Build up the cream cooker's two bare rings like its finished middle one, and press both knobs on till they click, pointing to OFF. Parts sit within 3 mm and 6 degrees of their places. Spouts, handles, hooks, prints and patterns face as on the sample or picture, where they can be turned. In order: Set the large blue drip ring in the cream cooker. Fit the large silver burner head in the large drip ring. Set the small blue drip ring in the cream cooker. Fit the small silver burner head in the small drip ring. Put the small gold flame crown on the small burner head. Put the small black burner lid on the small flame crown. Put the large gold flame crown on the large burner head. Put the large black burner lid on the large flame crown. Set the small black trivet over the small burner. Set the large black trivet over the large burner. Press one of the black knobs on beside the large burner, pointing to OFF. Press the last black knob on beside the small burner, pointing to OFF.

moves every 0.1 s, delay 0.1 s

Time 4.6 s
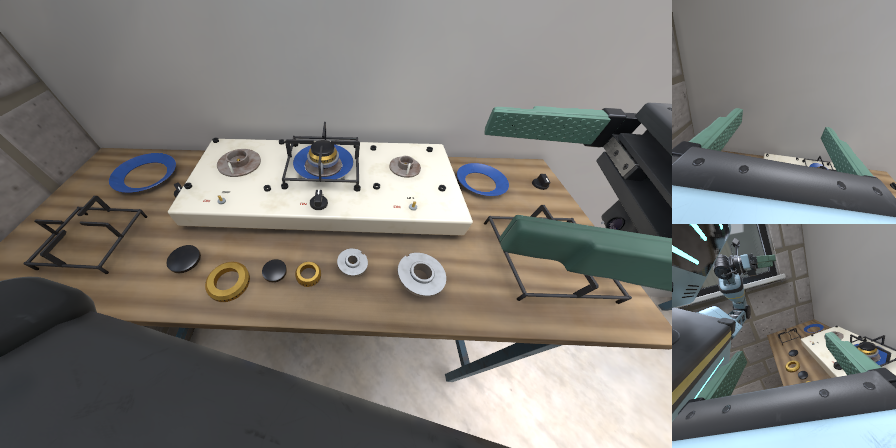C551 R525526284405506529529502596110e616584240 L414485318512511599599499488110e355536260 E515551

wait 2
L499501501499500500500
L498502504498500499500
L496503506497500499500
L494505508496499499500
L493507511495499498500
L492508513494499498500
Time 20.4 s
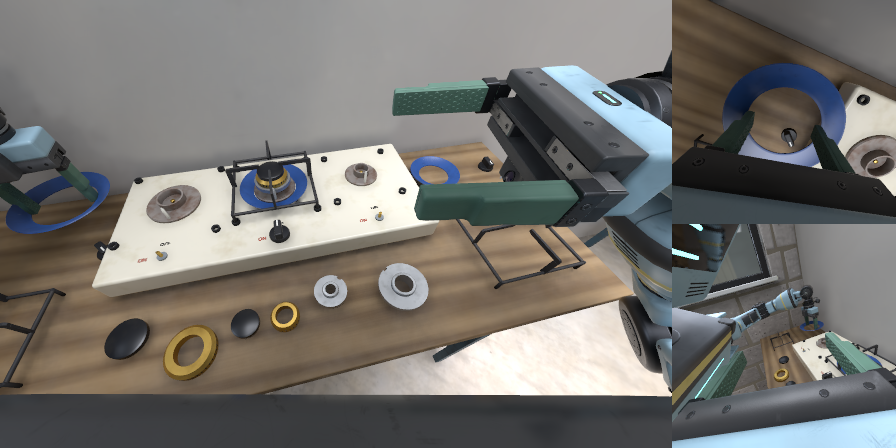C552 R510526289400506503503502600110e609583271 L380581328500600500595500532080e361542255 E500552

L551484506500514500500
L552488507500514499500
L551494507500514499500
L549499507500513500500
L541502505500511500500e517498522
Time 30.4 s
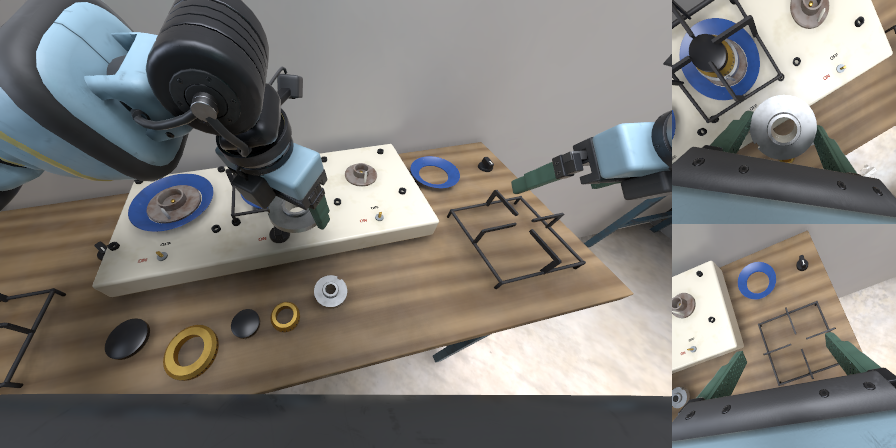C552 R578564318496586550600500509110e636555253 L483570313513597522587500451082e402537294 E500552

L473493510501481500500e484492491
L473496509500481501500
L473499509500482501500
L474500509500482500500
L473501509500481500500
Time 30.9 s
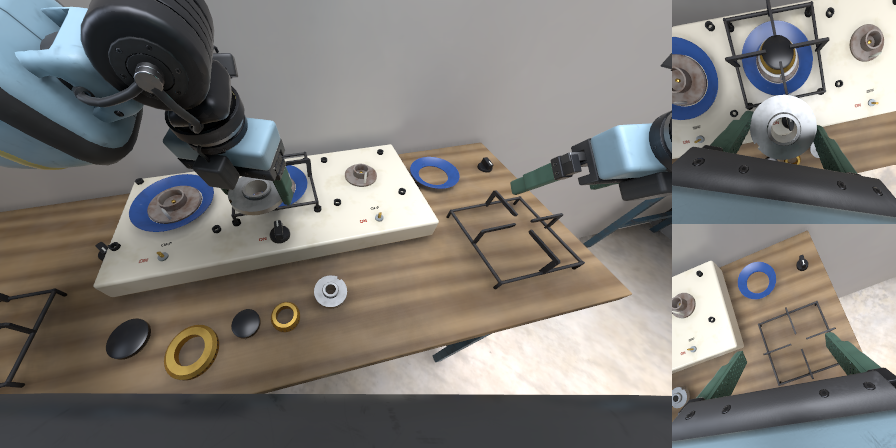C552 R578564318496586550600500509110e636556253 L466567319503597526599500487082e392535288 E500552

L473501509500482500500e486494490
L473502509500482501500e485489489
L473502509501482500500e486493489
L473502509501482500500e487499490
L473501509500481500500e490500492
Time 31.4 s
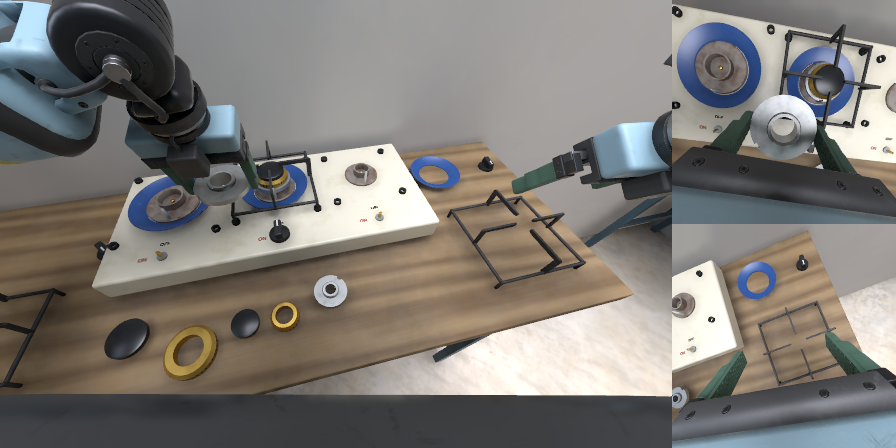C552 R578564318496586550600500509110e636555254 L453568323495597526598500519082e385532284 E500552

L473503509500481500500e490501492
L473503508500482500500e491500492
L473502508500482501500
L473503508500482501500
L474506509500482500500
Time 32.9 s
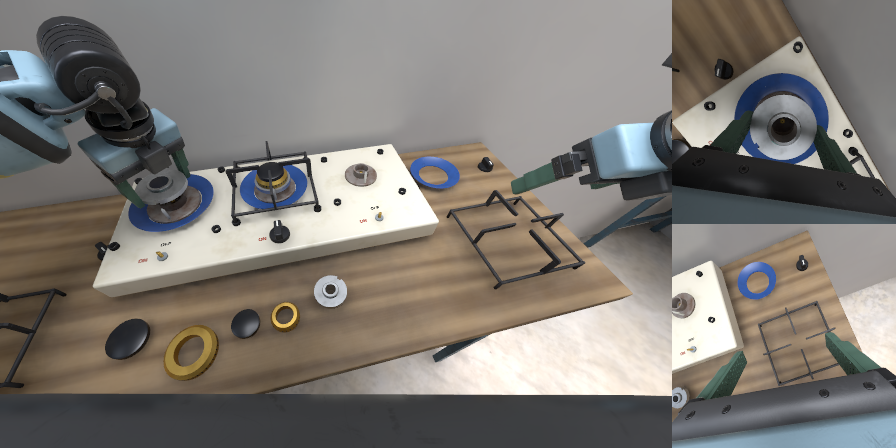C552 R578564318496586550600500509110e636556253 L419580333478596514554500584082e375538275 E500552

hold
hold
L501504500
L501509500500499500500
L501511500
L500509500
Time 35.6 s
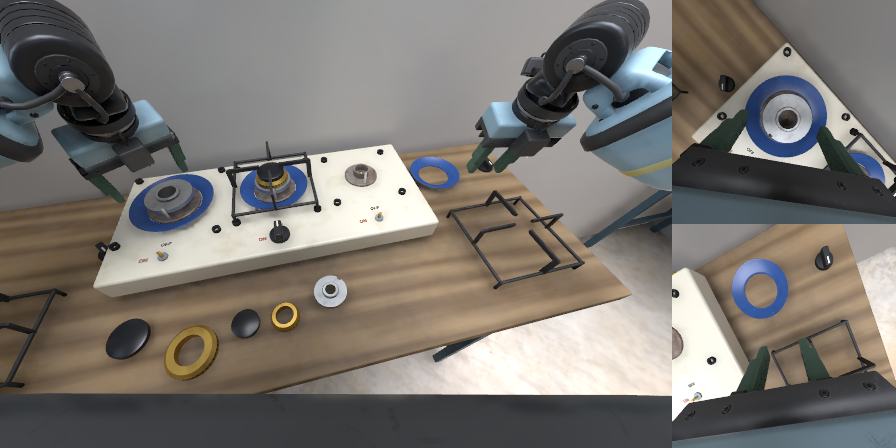C552 R568579347500597523600500501042e618553278 L419573330478595522571500570096e373536272 E500552

R484521540489502501500 L499494493503516502500
R485518536491502501500 L500494493503515502500e490496487
R487518532492502501500 L500494493503515502500
R489517525493502500500 L500494492503516502500
R492514517496501500500 L500494492503517501500
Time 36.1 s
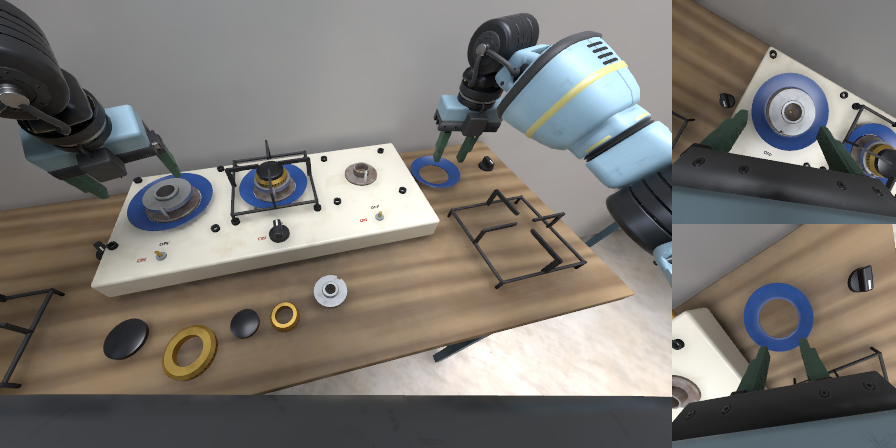C552 R560590367500600502600500496042e589549296 L419569326483592535590500543096e366534263 E500552

R496510510498501500500 L500494491503517501500
R499505505 L501494491504517501500
L501493491504517501500
L500494491504517500500
L500494492503517500500
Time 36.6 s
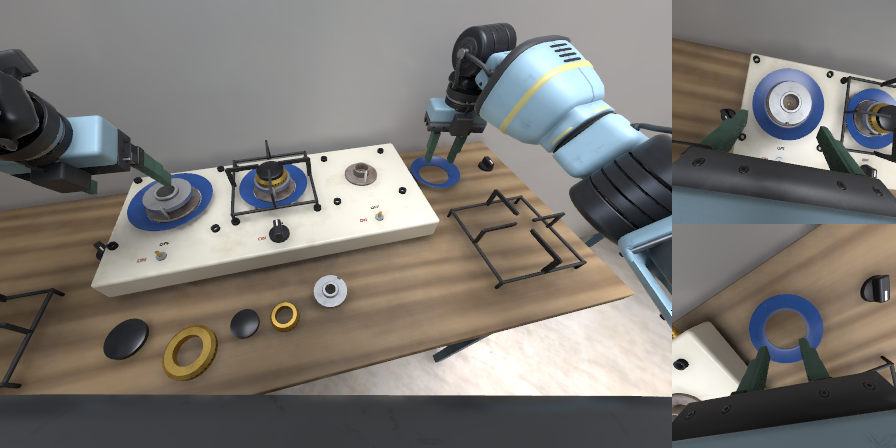C552 R559593370500600500600500496042e583548298 L419566321493589545599500515096e362535256 E500552

L501495493503515500500
L501496494503512500500
L501497496502509500500
L500498498501505500500
L500499499
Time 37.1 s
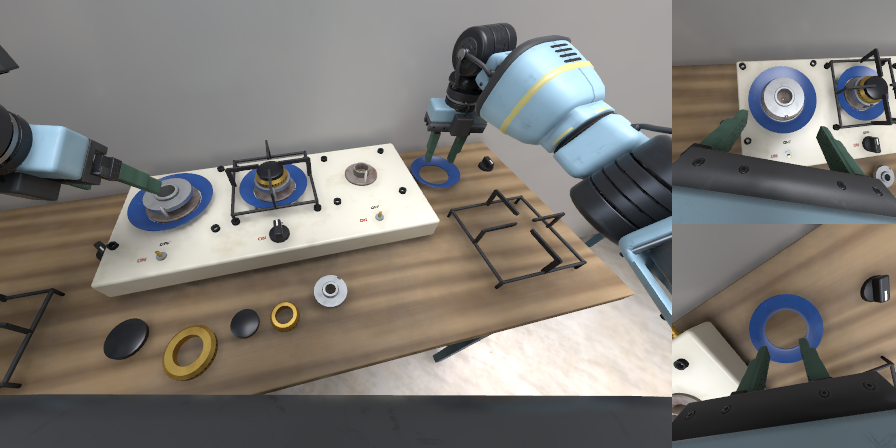C552 R559593370500600500600500495042e583548298 L419563318504587550600500492096e358536247 E500552

hold
hold
R502507502
R503514504
R503520504
R502521503500500501500
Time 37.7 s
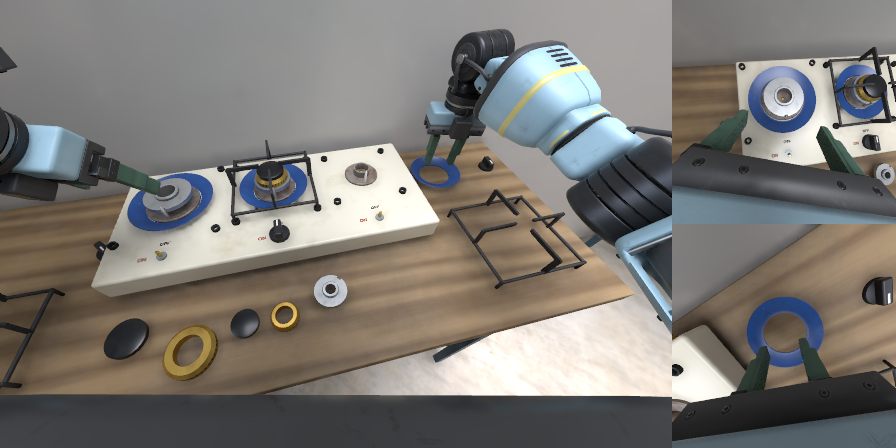C552 R560597371500600500600500496042e582550298 L419563318504586550600500491096e358536246 E500552

R501519501
R501514501
R500512500
R500510500
R500506500
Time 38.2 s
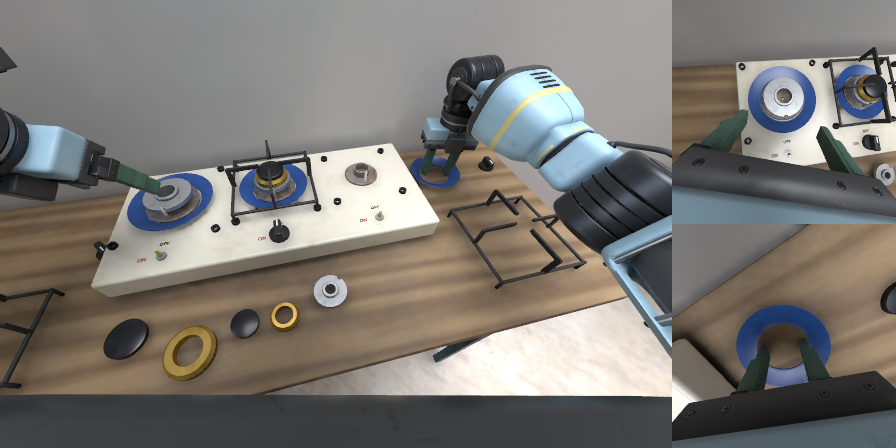C552 R561605372500600500600500496042e582553298 L419563318504586550600500491096e358536246 E500552

hold
hold
R500506500499500500511
hold
hold
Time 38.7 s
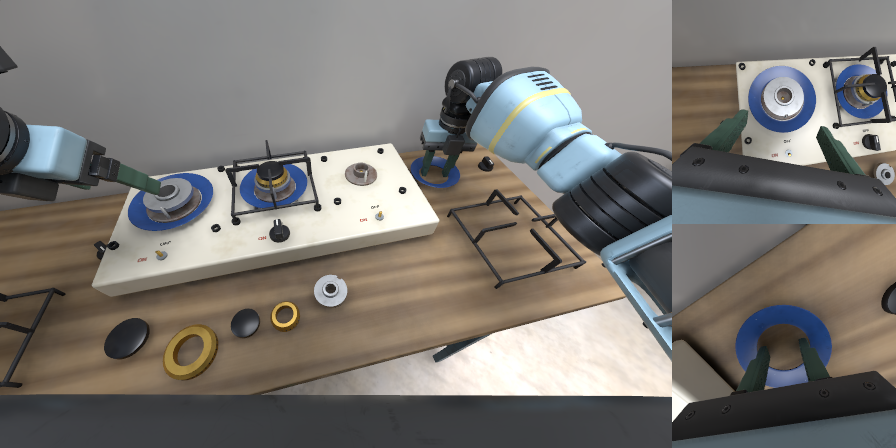C552 R561605372501600501600499496042e581553298 L419563318504586550600500491096e358536247 E500552

hold
hold
hold
R502506500499500501500
hold
hold
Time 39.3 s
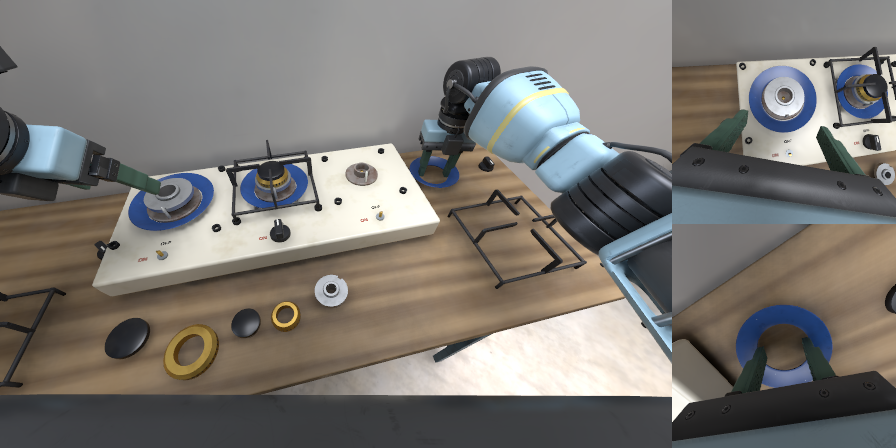C552 R560605372500600500600500496050e581553298 L419563318504586550600500491096e358536247 E500552

R503506500
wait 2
R503498500
R502489499
R496473498500498501500
R488462496500496500500
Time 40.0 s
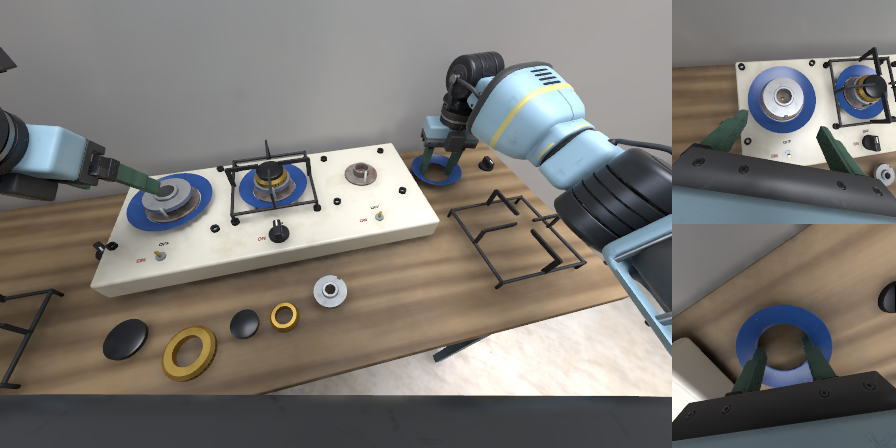C552 R560602371500600500600500496050e581552297 L419563318504587550600500491096e357536246 E500552

R479460493500493500500
R470465490500490500500
R462471487500488500500
R457477484500486500500
R455479484500485500500
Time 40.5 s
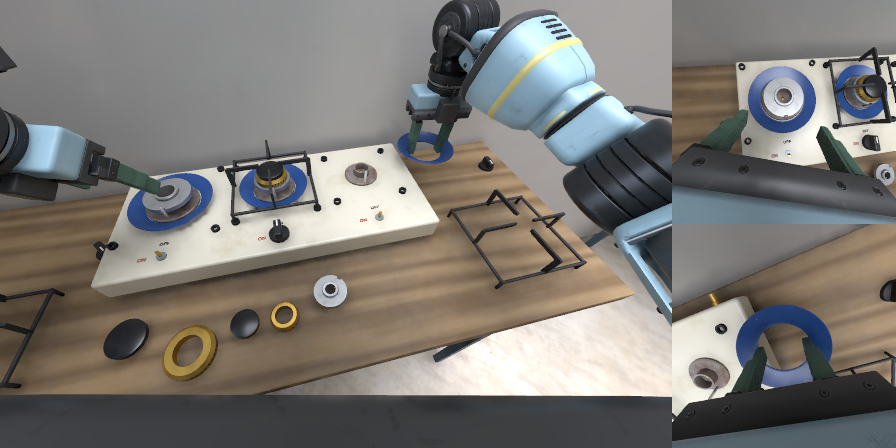C552 R545583366500600500599500513050e579544299 L419563318504586550600500491096e358536246 E500552

R454482484500486500500e482486503
R455489484500486500500e483485502
R457495485500486501500e483488502
R464501487500488501500
R471503490500491500500
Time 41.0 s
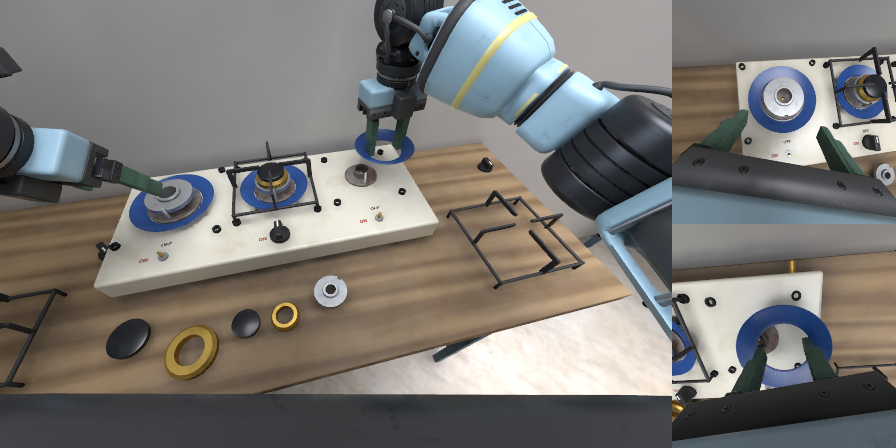C552 R519578357500600500591500541050e569539301 L419564318504587550600500491096e358536246 E500552

R480506493499494500500
R488507496500496500500
R495504499
hold
R500500500
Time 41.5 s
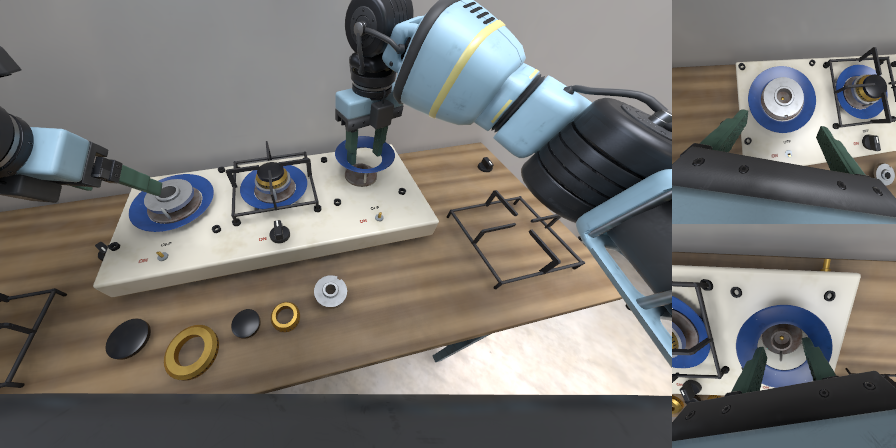C552 R513580355500600500588500547050e565540301 L419564318504586550600500491096e358536246 E500552

hold
R500500500
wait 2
R498507499
R497514499
R498519500
R499518500
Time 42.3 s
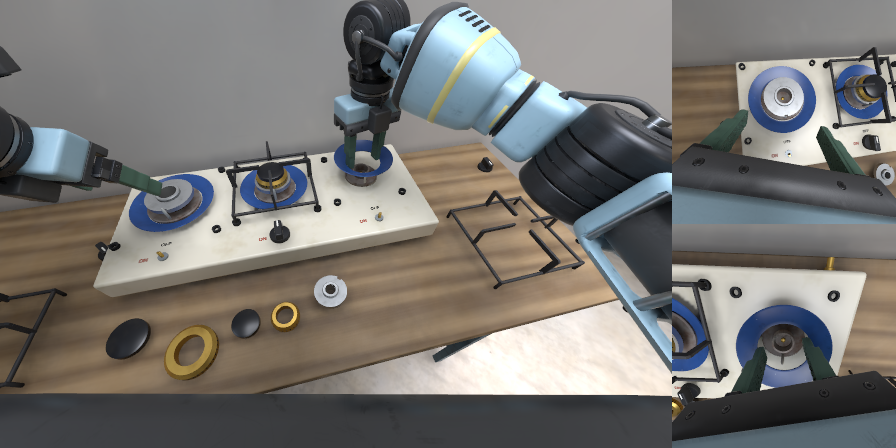C552 R512583355500600500588500547050e565542301 L419564318504586550600500491096e358536246 E500552

R500515500
R500510500
R501506500
hold
hold
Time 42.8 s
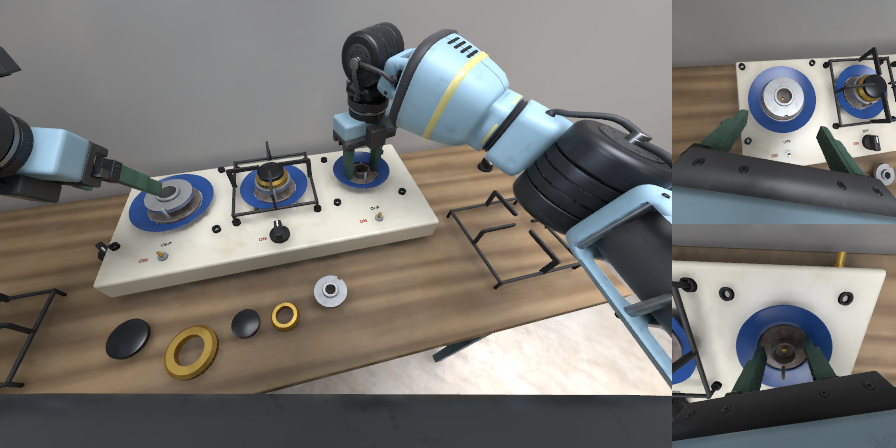C552 R512590355500600500588500547050e566545301 L419564318504586550600500491096e358536246 E500552

R500501500499500500494
hold
hold
hold
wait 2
R500492499
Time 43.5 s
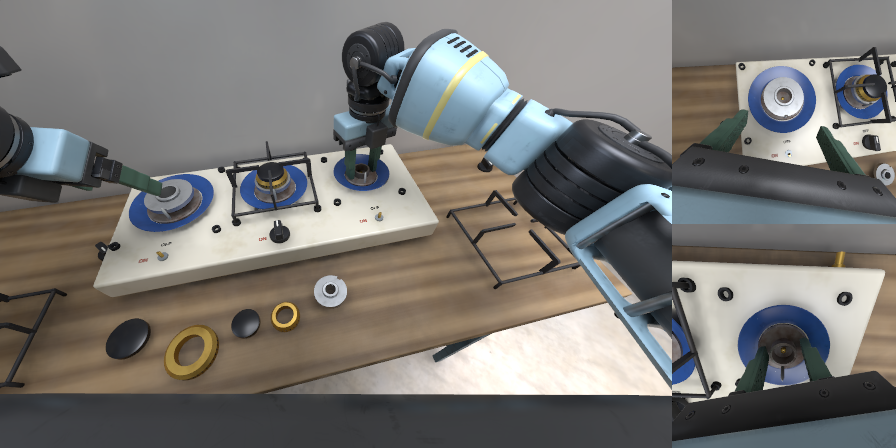C552 R512590355500600500588500547045e565545301 L419564318504586550600500491096e358536246 E500552

R499482499
R499474498500499501500
R498473494500496501500
R498480487500492500500e507488500
R496490481501489500500e512490500
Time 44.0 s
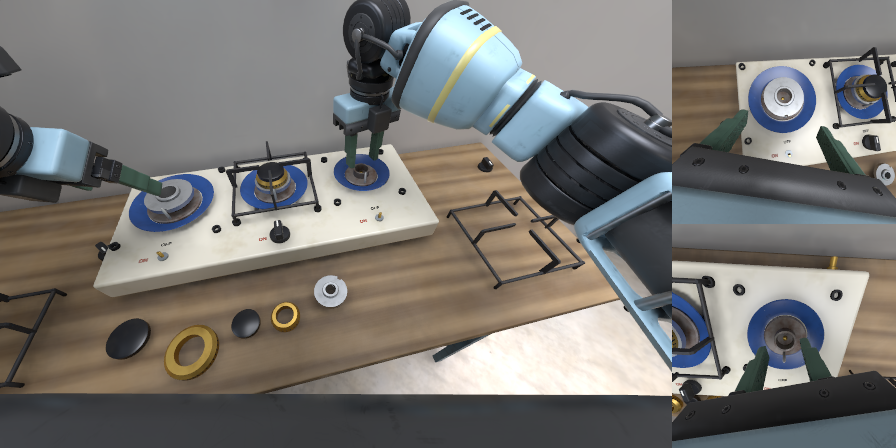C552 R512580354499600500587501549044e566540301 L419564318504586550600500491096e358536246 E500552

R494497476500485500500e515493498
R493498473500483500500e514491498
R493500471500482500500e511494499
R493501471500482500500
R493502471500482500500
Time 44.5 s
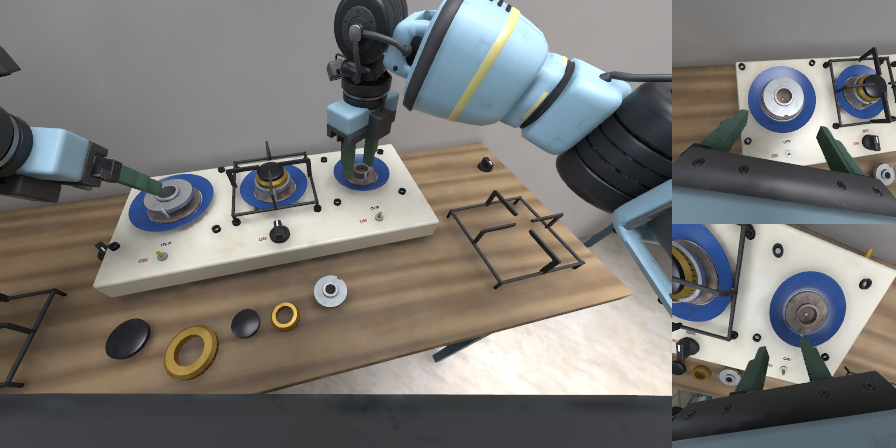C552 R509578341500600500570500571044e573536300 L419564318504586550600500491096e358536246 E500552

R493504472499483500500
R493505472499483500500
R493506471500482500500
R492506471500482500500
R492507471500482500500
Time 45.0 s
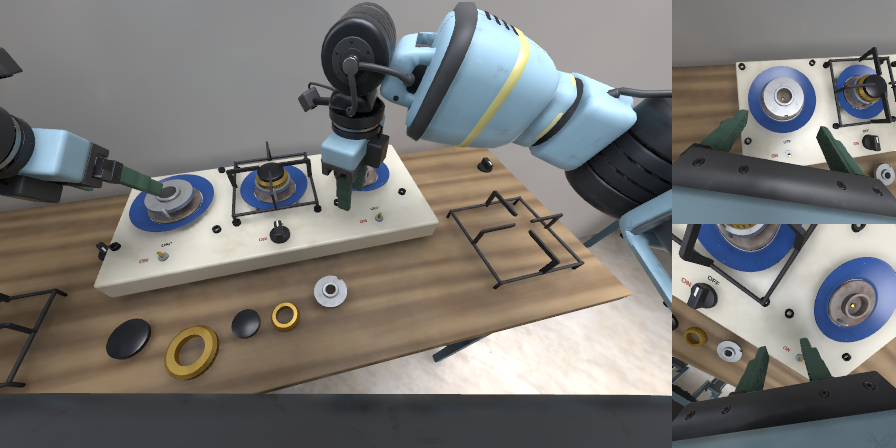C552 R504580323500600500539500592044e576539300 L419564318504587550600500491096e358536246 E500552

R493507471500482500500
R493507471499482500500
R493507472499483500500
R493507471500483500500
R493507472500483500500
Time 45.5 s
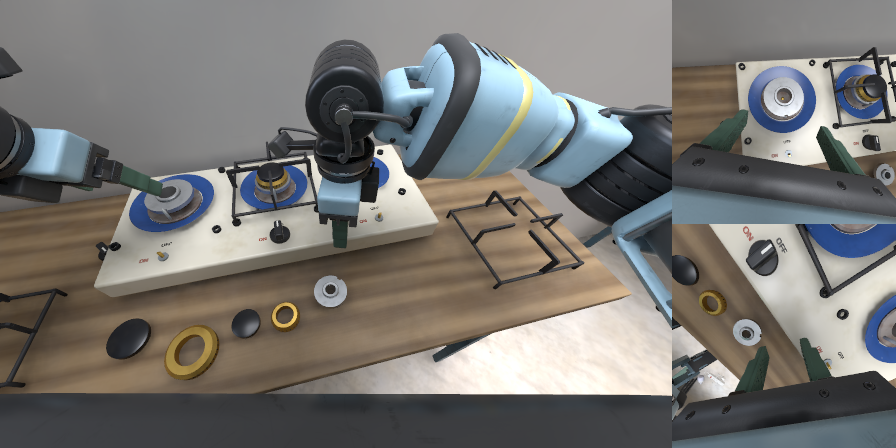C552 R500584309500600500510500599044e576541300 L419564318504586550600500491096e358536246 E500552

R493508473500483500500
R494514477499486500500
R495520483499489500500
R496520489500493500500
R498516494500496500500
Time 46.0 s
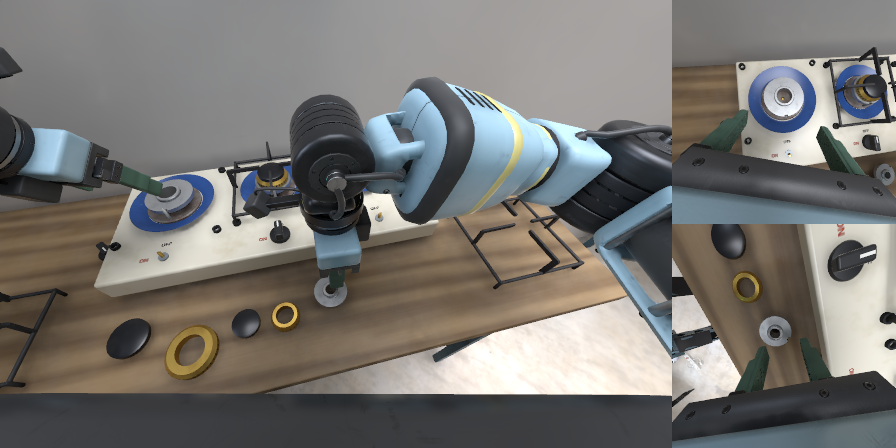C552 R497590295500600500482500598044e573545300 L419564318504586550600500491096e358536246 E500552

R499509498
hold
R500500500
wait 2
R500500498500500500529
R499501497
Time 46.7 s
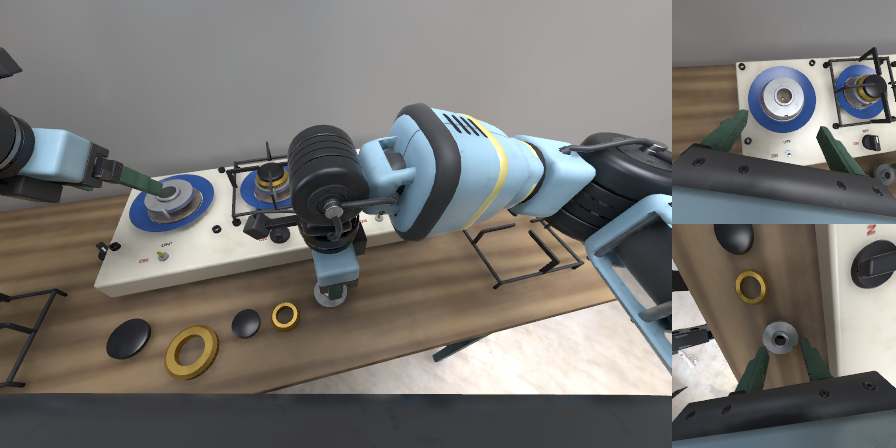C552 R497595294500600500478500598044e573548300 L419564318504586550600500491096e358536246 E500552

R498509497
R499517497
R500519498
R500516500
R500513500
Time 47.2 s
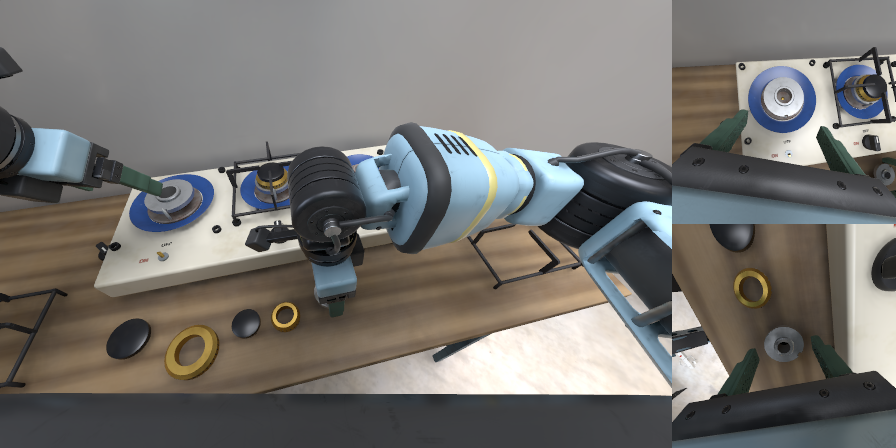C552 R496600292500600500478500598073e573551300 L419564318504587550600500491096e358536246 E500552

R500509500
R500505500
R500502500
hold
hold
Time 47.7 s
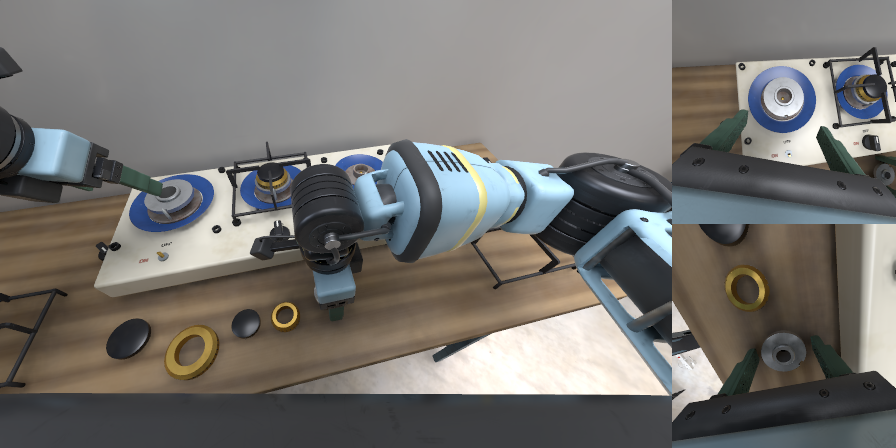C552 R496605292500600500478500598073e573554299 L419564318504586550600500491096e358536246 E500552

R500500500500500500469
hold
hold
hold
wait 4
R500490501500501500500
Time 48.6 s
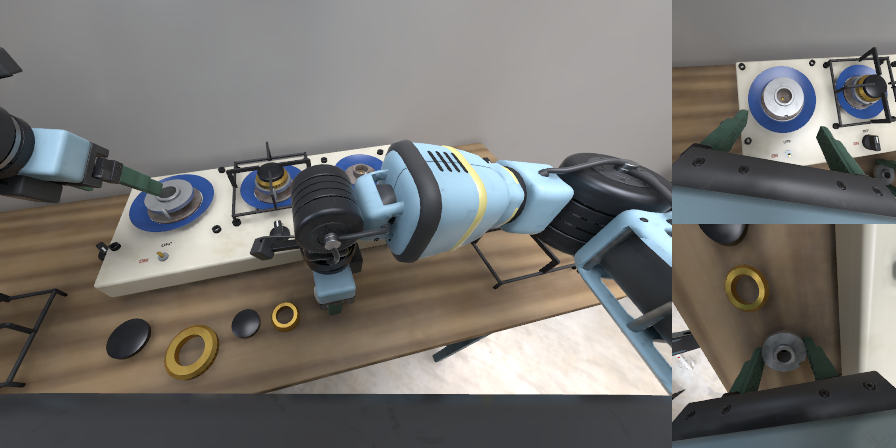C552 R496605292500600500478500598054e573554299 L419564318504586550600500491096e358536246 E500552

R501478502500503500500
R502469507500508500500e501478503
R503465512500513500500e503477502
R504468515500517500500
R505475517500518500500
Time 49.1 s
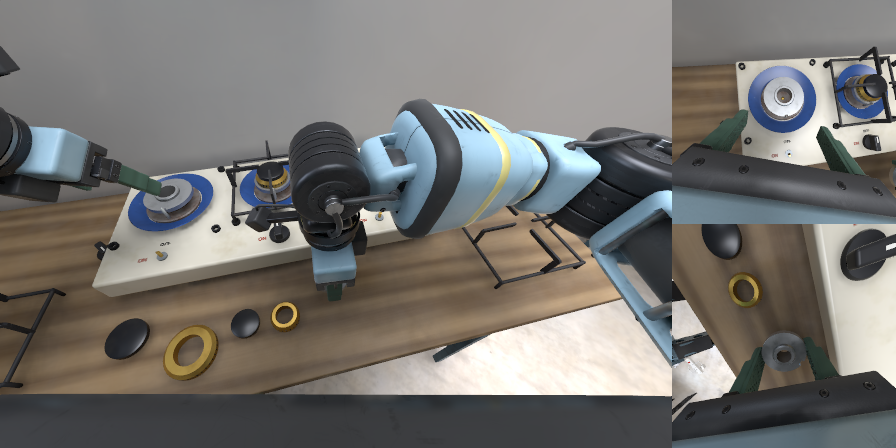C552 R497592295500600500490500599054e574546300 L419564318504587550600500491096e358536246 E500552

R505485517500519500500
R504491517500519500500
R504495517500519500500
R505496518500518500500
R505496518501518500500
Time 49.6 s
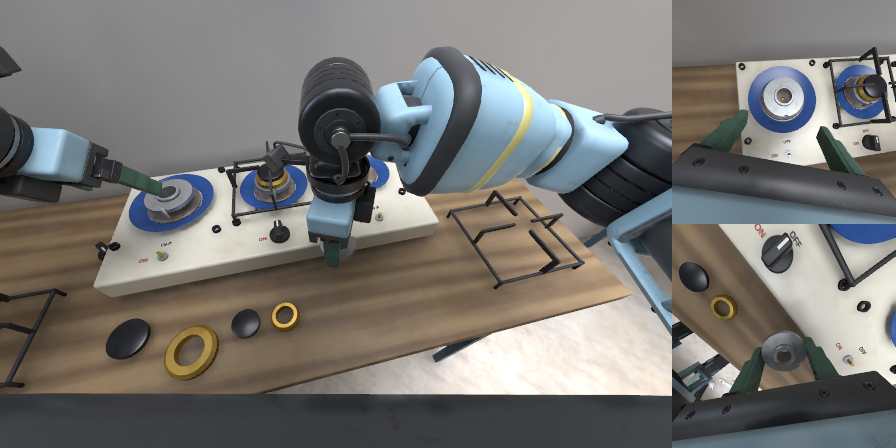C552 R500584305499600499529501596054e576541300 L419564318504586550600500491096e358536246 E500552

R504496517501519500500
R504495517500519499500
R505496517500519499500
R505496517500518500500
R505496517500518500500
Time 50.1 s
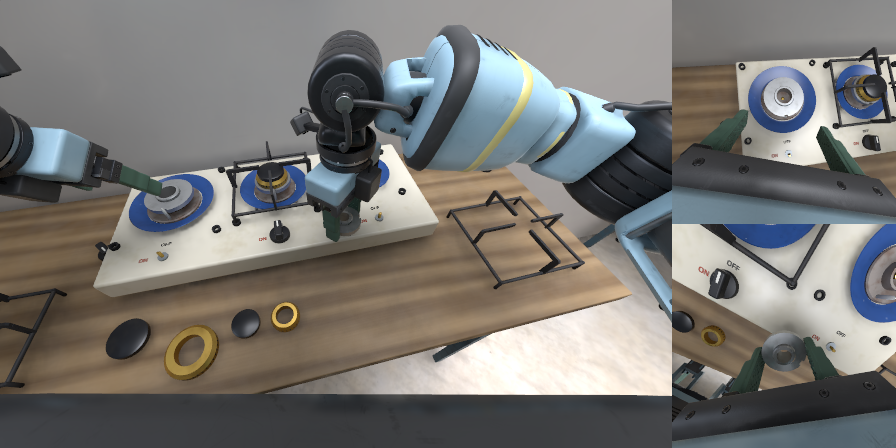C552 R502582315500600500561500580054e577540300 L419564318504586550600500491096e358536246 E500552

R504496517500519500500
R504496517500519500500
R504495517501519500500
R504495517501519500500
R504496517500518500500
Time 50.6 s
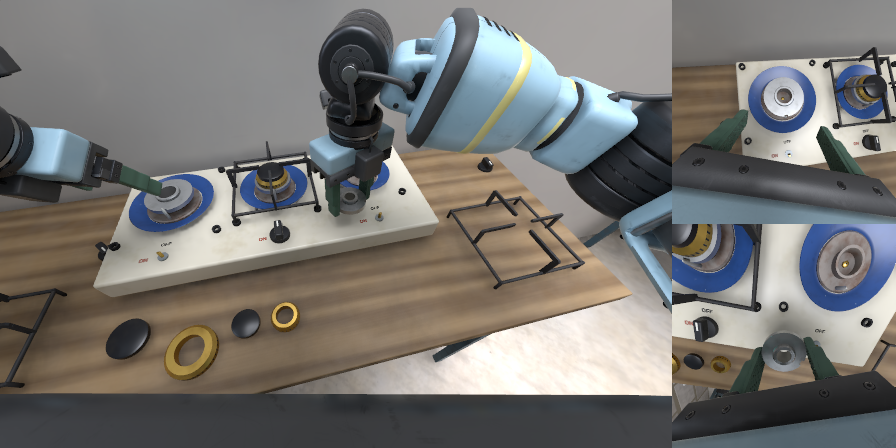C552 R505580325500600500585500553054e576538300 L419564318504586550600500491096e358536246 E500552

R505496517500518500500
R505496517500518500500
R504496517500519500500
R504496517500519500500
R504496517500519500500
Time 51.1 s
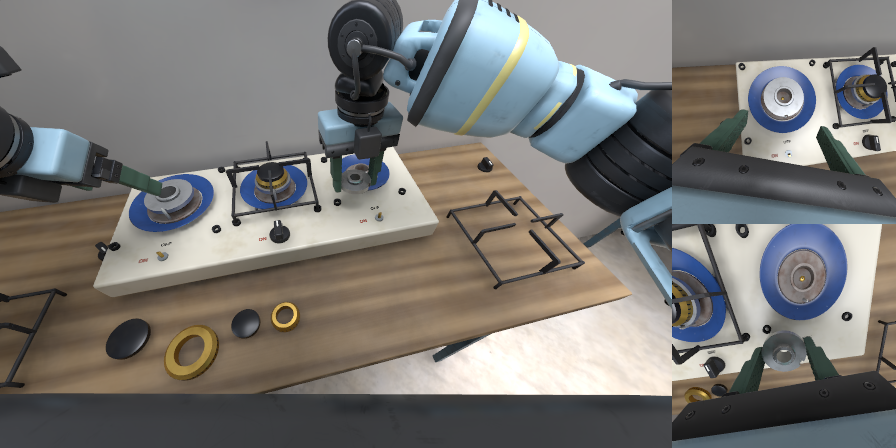C552 R507578333499600500597501524054e575537300 L419564318504586550600500491096e358536246 E500552

R504496518500519500500
R505497518500518499500
R505498517500518499500
R504499517501519500500
R504500517501519500500
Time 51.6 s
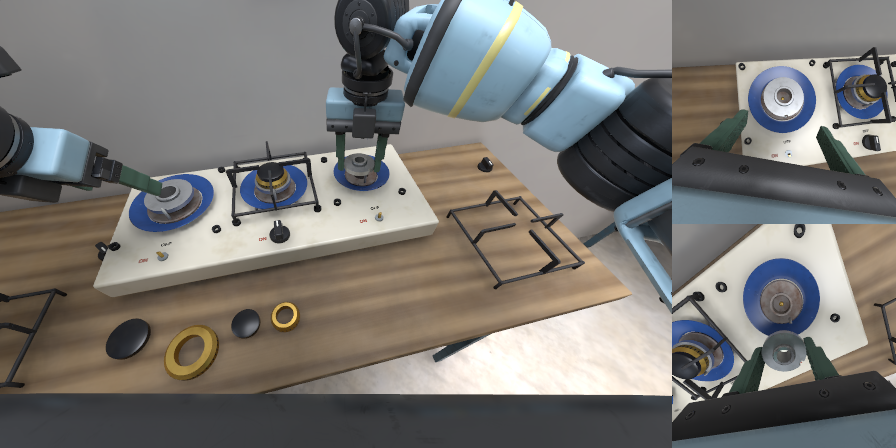C552 R509576343500600500599500489054e572535300 L419564318504586550600500491096e358536246 E500552

R504501517500519500500
R504501516500518500500
R504501515500516500500
R503505513500513500500
R502510510500510500500
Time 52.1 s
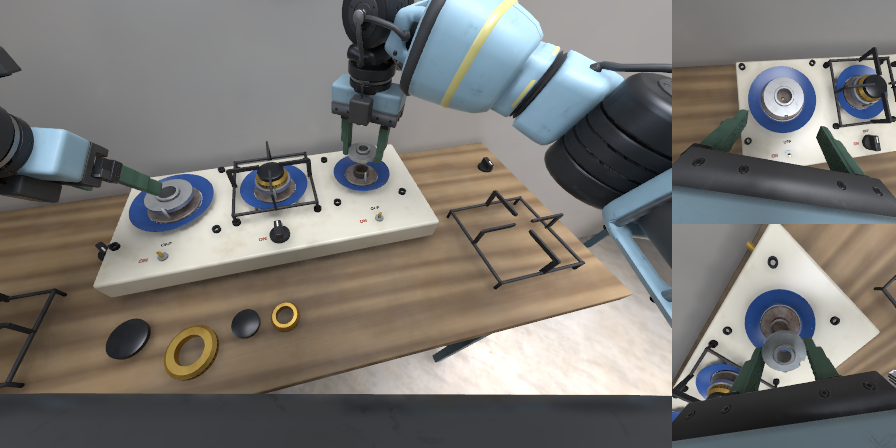C552 R512577353500600500589500453054e567535300 L419564318504586550600500491096e358536246 E500552

R501514505500506500500
R501514502500503500500
R501509501
hold
R500500500
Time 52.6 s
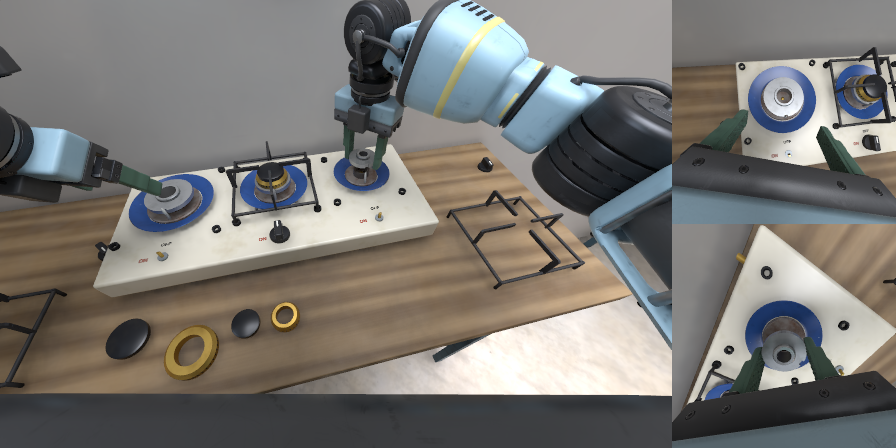C552 R512582355499600500584500446054e566537301 L419564318504587550600500491096e358536246 E500552

hold
hold
R500504500
R499508500
R500510500
R500509500
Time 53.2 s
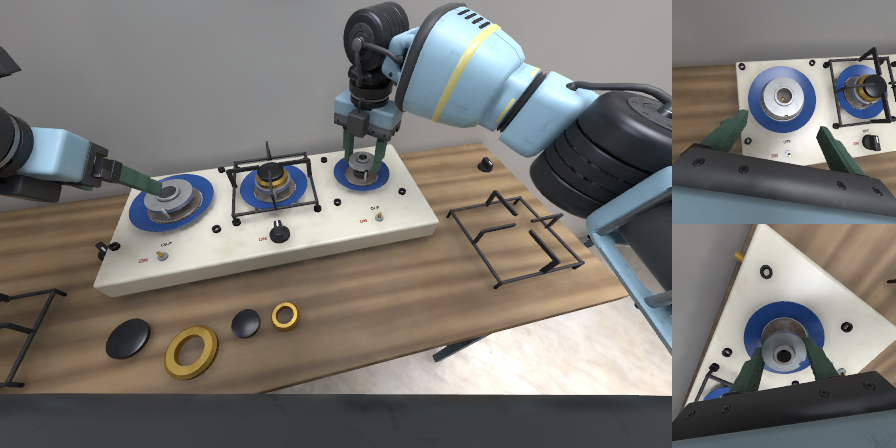C552 R512585355500600500585500447054e567539301 L419564318504586550600500491096e358536246 E500552

R500508500500501500500
R500507500
hold
hold
R500502500500500500514
